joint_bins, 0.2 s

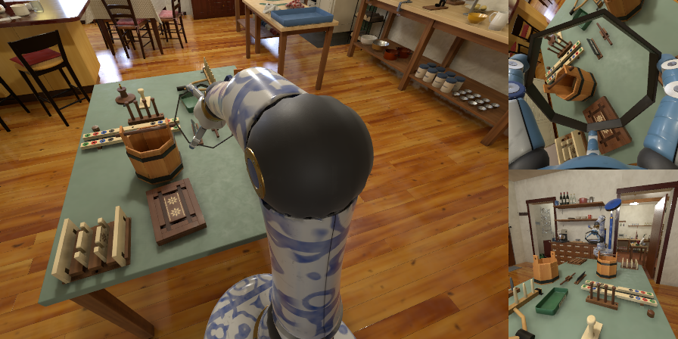R joints -37 4 -44 114 17 12 148, 610 -49 323, 77 -6 -63, -63 -24 -74, 142, tips 0 -95 138, 82 47 138, -83 47 137. Torso joints 505. Base. Camera 11 112 731, 61 -32 -72, -47 -88 0

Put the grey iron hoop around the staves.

129 128 128 128 129 128 127 255 128 128 128 129 128 128 128 128 128 128 124 119 127
